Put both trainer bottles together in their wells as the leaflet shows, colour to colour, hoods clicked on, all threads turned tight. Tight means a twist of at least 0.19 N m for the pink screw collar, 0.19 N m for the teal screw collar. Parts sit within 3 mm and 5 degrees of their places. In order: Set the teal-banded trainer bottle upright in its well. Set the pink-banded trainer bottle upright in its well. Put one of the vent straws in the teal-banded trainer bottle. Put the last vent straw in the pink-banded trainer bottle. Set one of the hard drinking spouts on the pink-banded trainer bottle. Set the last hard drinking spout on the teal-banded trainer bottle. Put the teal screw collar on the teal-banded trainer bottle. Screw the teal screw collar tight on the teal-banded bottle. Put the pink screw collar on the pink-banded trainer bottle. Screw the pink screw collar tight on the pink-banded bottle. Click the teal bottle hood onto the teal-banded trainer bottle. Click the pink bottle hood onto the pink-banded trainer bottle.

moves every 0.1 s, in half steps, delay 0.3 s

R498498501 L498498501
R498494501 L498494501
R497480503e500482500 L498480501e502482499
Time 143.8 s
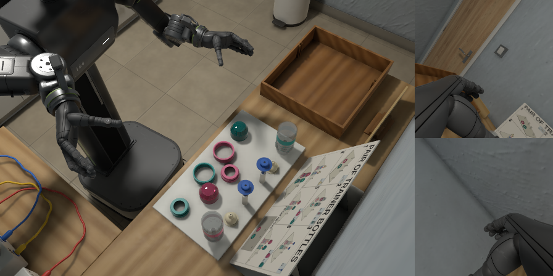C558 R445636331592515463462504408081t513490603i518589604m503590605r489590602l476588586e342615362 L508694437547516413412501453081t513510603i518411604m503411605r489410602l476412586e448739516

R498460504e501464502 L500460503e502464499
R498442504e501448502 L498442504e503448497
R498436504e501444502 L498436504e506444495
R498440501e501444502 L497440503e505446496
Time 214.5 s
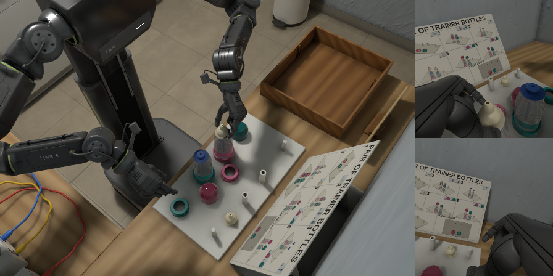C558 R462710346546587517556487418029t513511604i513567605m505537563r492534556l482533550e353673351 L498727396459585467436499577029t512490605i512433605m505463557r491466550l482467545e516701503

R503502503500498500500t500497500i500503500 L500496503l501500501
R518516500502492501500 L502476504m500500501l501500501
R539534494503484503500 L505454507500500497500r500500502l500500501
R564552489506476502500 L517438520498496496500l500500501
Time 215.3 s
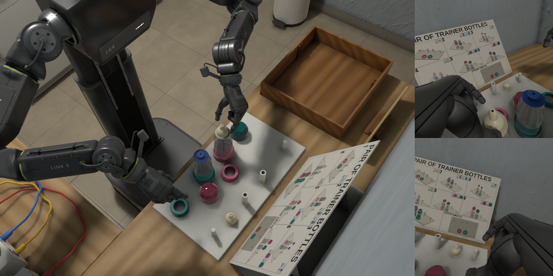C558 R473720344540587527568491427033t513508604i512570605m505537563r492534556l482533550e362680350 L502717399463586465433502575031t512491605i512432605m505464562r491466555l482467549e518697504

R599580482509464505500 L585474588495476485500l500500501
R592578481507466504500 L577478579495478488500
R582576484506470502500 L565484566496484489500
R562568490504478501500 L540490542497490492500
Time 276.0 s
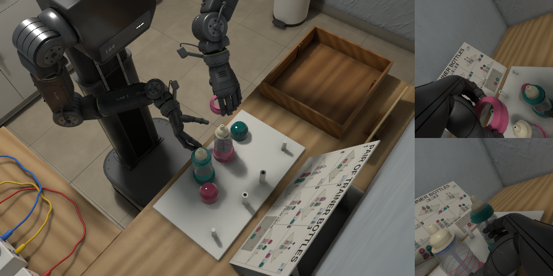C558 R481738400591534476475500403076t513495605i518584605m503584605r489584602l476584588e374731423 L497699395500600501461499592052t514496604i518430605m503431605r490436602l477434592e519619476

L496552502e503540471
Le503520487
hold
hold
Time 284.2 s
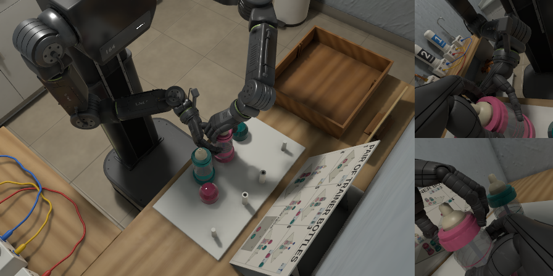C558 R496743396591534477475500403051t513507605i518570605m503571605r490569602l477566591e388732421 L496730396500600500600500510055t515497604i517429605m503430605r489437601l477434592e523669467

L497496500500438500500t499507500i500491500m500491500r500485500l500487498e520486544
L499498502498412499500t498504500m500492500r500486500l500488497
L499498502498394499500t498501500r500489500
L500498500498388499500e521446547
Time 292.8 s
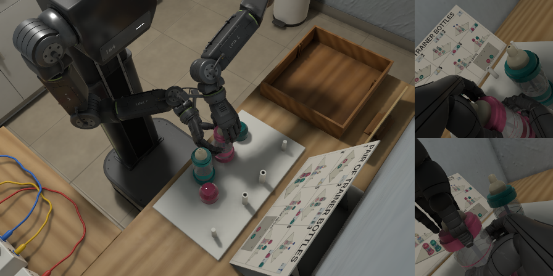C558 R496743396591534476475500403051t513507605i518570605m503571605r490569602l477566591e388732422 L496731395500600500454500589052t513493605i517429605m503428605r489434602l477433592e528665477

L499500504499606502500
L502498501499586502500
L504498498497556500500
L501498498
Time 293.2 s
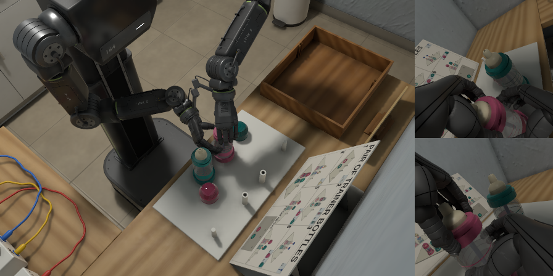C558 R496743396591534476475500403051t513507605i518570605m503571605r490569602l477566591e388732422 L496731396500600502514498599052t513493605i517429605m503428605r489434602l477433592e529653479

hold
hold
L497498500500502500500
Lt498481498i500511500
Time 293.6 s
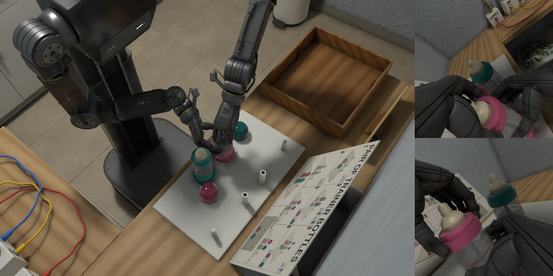C558 R496743396591534476475500403051t513507605i518570605m503571605r490569602l477566591e388732422 L497731396500600500544500590052t514494605i517429605m503429605r490434602l477433592e528649477

hold
hold
L497500500500502500500
L497500500500518500500
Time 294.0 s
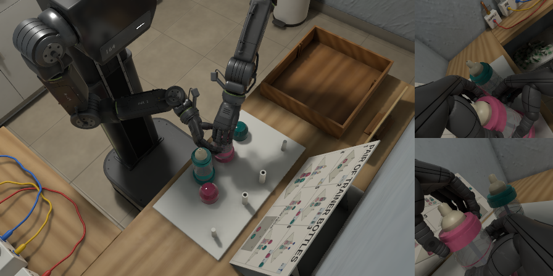C558 R496743396591534476475500403051t513507605i518570605m503571605r490569602l477566591e388731422 L497731396500600500545500589052t514494605i518429605m503429605r490434602l477433592e528650477

L499500502501540498500
L499500502501572498500
L499500502500596500500
L497500503500612503500e481566457
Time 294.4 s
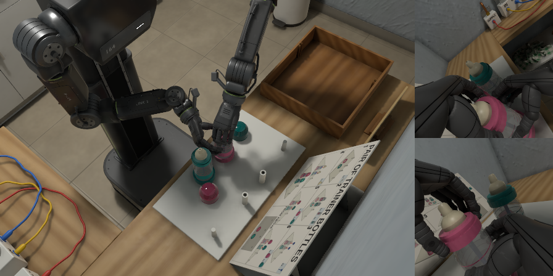C558 R496743396591534476475500403051t513507605i518570605m503571605r490569602l477566591e388731422 L497731396500600500553500585052t514494605i518429605m503429605r490434602l477433592e528653478

L497500503500614503500
L499500502500600500500
L497500500500578500500
L499500502500546500500
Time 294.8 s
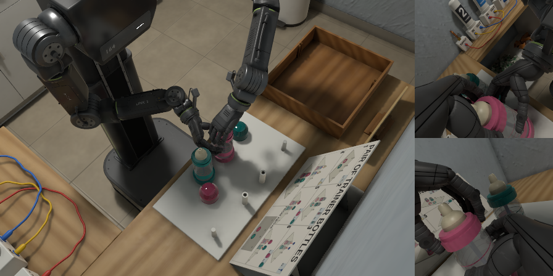C558 R496743396591534476475500403051t513507605i518570605m503571605r490569602l477566591e388731422 L497731396500600500587500549052t514494605i518429605m503429605r490434602l477433592e526664473

L499500502501522498500
Lt497481498i500511499r500502499
hold
hold
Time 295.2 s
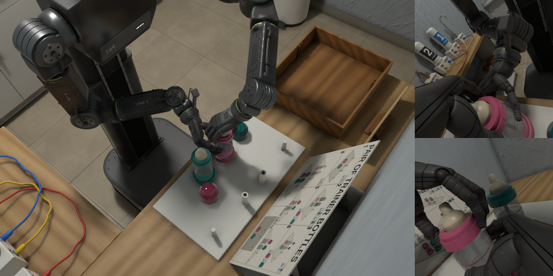C558 R496743396591534476475500403051t513507605i518570605m503571605r490569602l477566591e388731422 L497731396499600500600501508052t514494605i518429606m503429605r490434602l477433592e523667466

L497498500500498500500t499490500i500505500m500504500r500501500
L497498500500494500500t501500500i499500500m499500500r500500501
L499498502500492500500t501501500i500499500m500499500r500499500l500499500
L499500502498488499500t501501500i500498500m500498500r500498500l500498500e505494507
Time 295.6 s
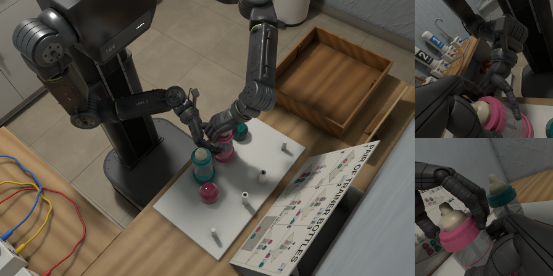C558 R496743396591534476475500403051t513507605i518570605m503571605r490569602l477566591e388731422 L497731396500600500600500507052t513494605i518429605m503429605r490434602l477433592e523667465

L499500502498476499500t500501500i500497500m500498500r500497500l500497500
L499498502500462500500t500502500i500497500m500497500r500497500l500496500
L497498500500434500500t500507500i500492500m500492500r500488500l500488498
L497498500500410500500r500487500l500488497e524474555
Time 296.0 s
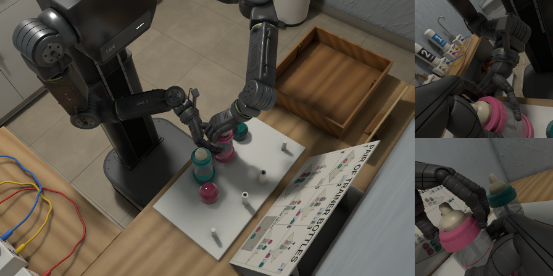C558 R496743396591534477475500403051t513507605i518570605m503571605r490569602l477566591e388731421 L497731396500600500599500514057t513496605i518427605m503427605r489432602l477432592e524666467

Rt501541488m501487498r500495500 L497498500498392499500t500504500
L497498500498390499500e518426537
L496496502497404500500t499500500i499500500
L494496500497424503500e500428500
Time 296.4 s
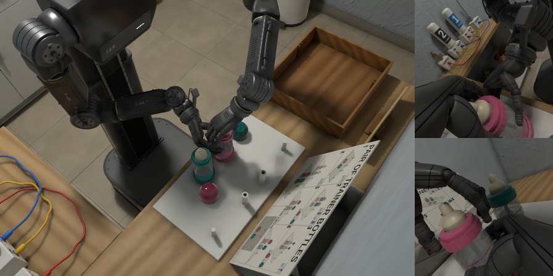C558 R496743396591534477475500403051t513507605i518570605m503571605r490569602l477566591e388731421 L497731396501600501582499557071t513503605i518419606m503419605r489420602l477420590e527662475

L494496500497436503500e497454495
L494498500500440503500
L494500500502426501500
L497500500500410500500
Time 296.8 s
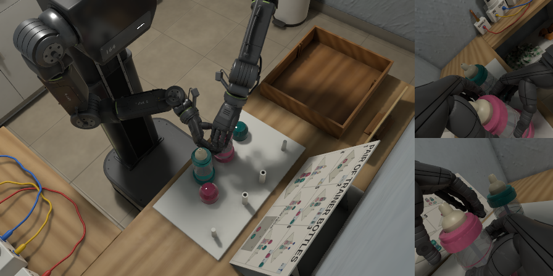C558 R496743396591534477475500403051t512507605i518570605m504571605r490570603l477566591e388732422 L497731396501600500544500590071t512503605i517419606m503419605r489419602l477420590e528650477

L500498497498392499500e504574511
L502496494496386499500
L501496496496398499500
L500496497497420497500e486534464
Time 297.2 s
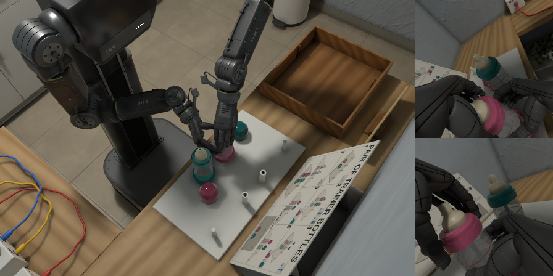C558 R496743396591534477475500403051t512507605i518570605m504571605r490570603l477566591e388731422 L496731396500600502506498600071t512503605i517419606m503419605r489419602l477420590e529656479

L498498499500450497500
hold
L499500502500492500500
L499500502500498500500t500498500i500501500m500502500r500502500l500502501
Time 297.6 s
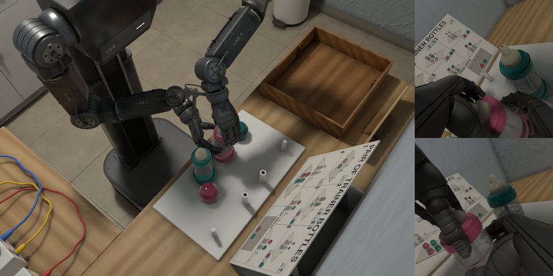C558 R496743396591534477475500403051t512507605i518570605m504571605r490570603l477566591e388732422 L497731395500600500449500586071t512503605i517419606m503419605r489419602l477420590e527663475

Lt500495500i500504500m500505500r500505500l500505502
hold
Rt503541488i498477496 Lt500496500i500504500m500505500r500505500l500505501
Lt500496500i500504500m500505500r500505500l500505501
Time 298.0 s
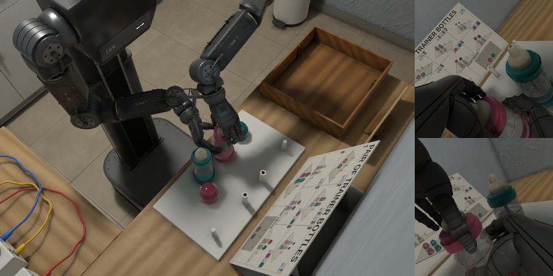C558 R496743396591534477475500403051t512507605i518570605m504571605r490570603l477566591e388732422 L497731396500600500446500584068t513501605i517421606m503421605r489420602l477422590e527664474

Lt500496500i500504500m500505500r500505500l500505500
Lt500496500i500504500m500505500r500505500l500504500
Lt500496500i500504500m500505500r500505500l500504500
Lt500501500i500504500m500500499r500505500l500504500
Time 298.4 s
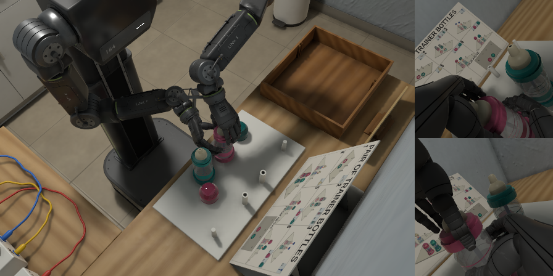C558 R496743396591534476475500403051t513507605i517570605m503571605r490570603l477566591e388732422 L497731395500600500446500584058t513497605i517425606m503426605r490426602l477428592e527664474

Lt500495500i500502500m500501500r500503500l499500500
Lt500487500i500504500m500503500l500498500
Lt501479499i500508500m500505500
L499498502500502500500t501481498m500506499
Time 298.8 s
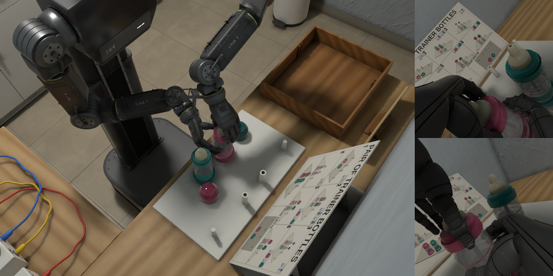C558 R496743396591534476475500403051t513507605i517570605m503571605r490570603l477566591e388732422 L497731395500600500446500584056t513496605i517428605m503428605r490432602l477433592e527664474

L499498502500516500500i500510500m500507499r500501500l500501500
L499498502500538500500i500511499
L497500500500568500500e512474532
L497500503500594500500
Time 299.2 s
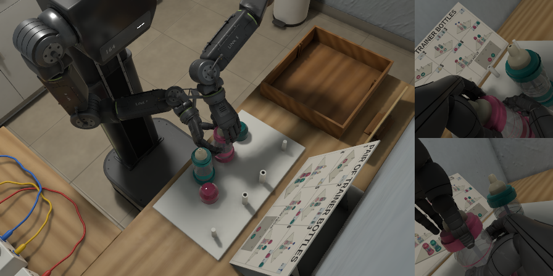C558 R496743396591534476475500403051t513508605i517571605m503571605r489570603l477566591e388732422 L497731396500600500446500584053t513492605i517427606m503428606r490432602l477430592e527664474

Re500500497 L497500503500610500500e507430514
L496500505502614501500
L499498502499598502500e489420472
L501498498497578500500m501508499r500503500e493468481
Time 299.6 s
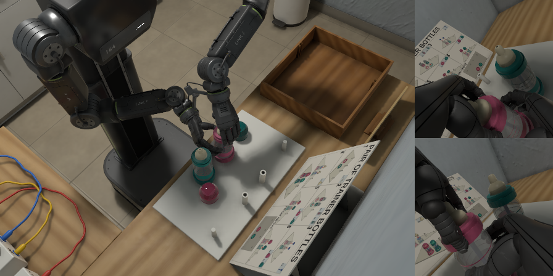C558 R496743396591534476475500403051t513508605i516571605m503571605r489569603l477566591e388732422 L496731396500600501493499600053t513493605i517427605m503428605r490433602l477432592e529657479

L503498497497564500500
L500498500500562500500
L499500502500578500500t499482498m501507499r500499500
L497500503500596500500
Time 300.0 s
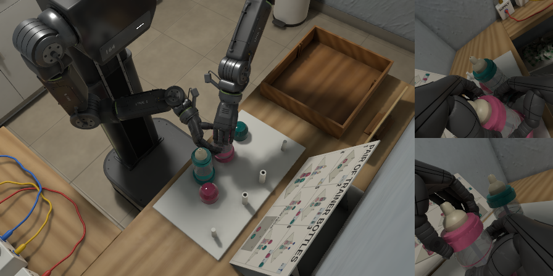C558 R496743396591534476475500403051t513508605i516571605m503571605r489569603l477566591e388731421 L497731396501600500543499590053t513493605i518427605m503428605r489434602l477432592e528649476

L497500503499612502500e483574462
L497498503500616503500t499483498r500501500
L496498502500602503500e470526430
L497498500500580500500t500486499i500508500m500506499
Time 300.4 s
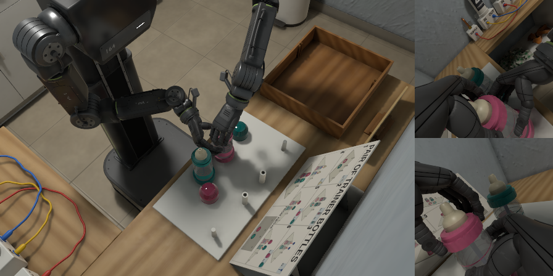C558 R496743396591534476475500403051t513508605i516571605m503571605r489569603l477566591e388731421 L497731396501600501576499564053t513493605i518427605m503428605r489434602l477432592e527662476

L499498502498546499500t500495500i500503500m500502500r500500499
L499498502t501500500i500499500m500499500r500499500
Rt501540487i501476495 L497498503500500500500t500501500i500498500r500498500l500498500e498496496
L497498503501490498500t500501500i500498500m500498500r500497500l500497500e502494501
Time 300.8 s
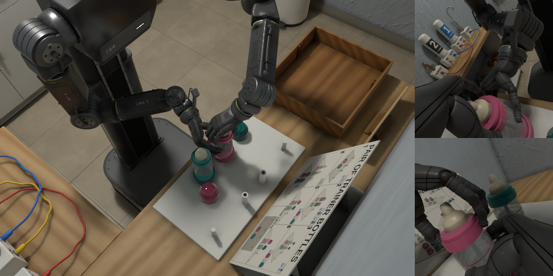C558 R496743396591534476475500403051t513508605i516571605m503571605r489569603l477566591e388732421 L497731396500600500599500513053t513493605i518427605m503428605r489434602l477432592e523666466

L499498502501478498500t500502500i500498500m500497500r500496500
L497498500500464500500t500505500i500495500m500495500r500493500l500494499
L497500500500436500500t500509500i500494500m500493500r500487500l500490497e520484541
L497500500500412500500t500507500
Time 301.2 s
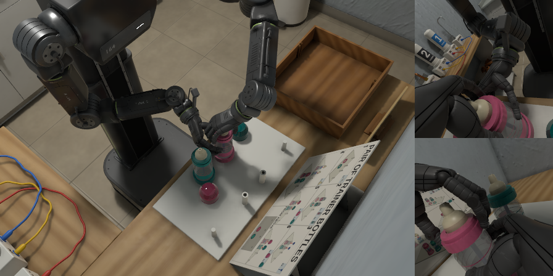C558 R496743396591534476475500403051t512507604i518570605m504571605r490570603l477566591e388731421 L497731396500600500599500514058t513495605i518425605m503425605r489431602l477429592e524665466

L499500502498394499500t500503500l500494498
Re501502498 L497498500498388499500e516426537
L497496500497402500500
L497496500497420503500e495416493
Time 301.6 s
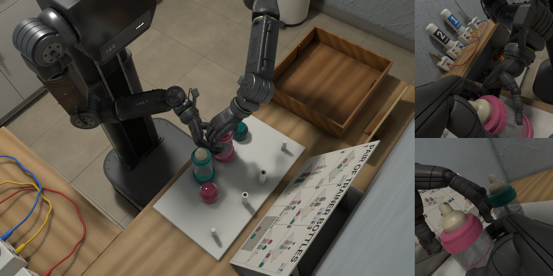C558 R496743396591534477475500403051t512507604i518570605m504571605r490570603l477566591e388731421 L497732396501600501583499555072t513503605i518419605m503419605r489419602l477419589e527661474

L494496500497436503500e492440488
L494498500499440502500
Rt503541488r500494499 L493500502502428501500
L494500500500408500500
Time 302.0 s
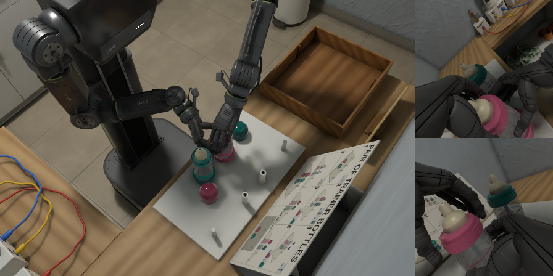C558 R496743396591534476475500403051t512507604i518570605m504571605r490570603l477566591e388732421 L497731396501600500548499587071t513503605i518419605m503419605r489418602l477418589e527647475

L500498497498390499500
L502494494494384498500e498578496
L502494494496398499500
L498496496497418497500
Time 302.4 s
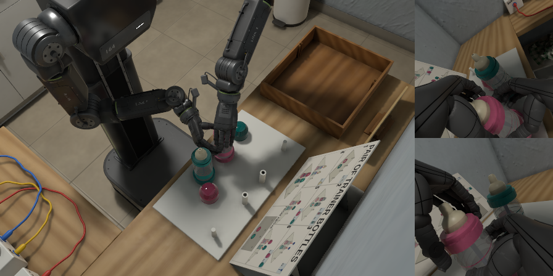C558 R496743396591534477475500403051t512507604i518570605m504571605r490569602l477566591e388731421 L496732396500600502506498600071t513503605i518419605m503419605r489418602l477418589e529655478

L498498499498448499500
hold
hold
Lt500498500i500503500m500502500r500502500l500502501
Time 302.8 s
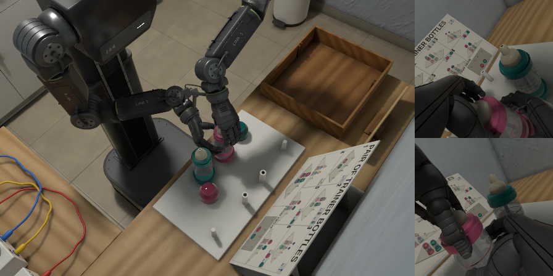C558 R496743396591534477475500403051t512507604i518570605m504571605r490569602l477566591e388732421 L496731395500600500451500587071t513503605i518419605m503419605r489418602l477418589e527663474

Lt500495500i500506500m500505500r500505500l500504502
Rt504541488r500494500 Lr500505500
Lt499496500i500506500m500505500r500505500l500504502
Lt499496500i500506500m500505500r500505500l500505501
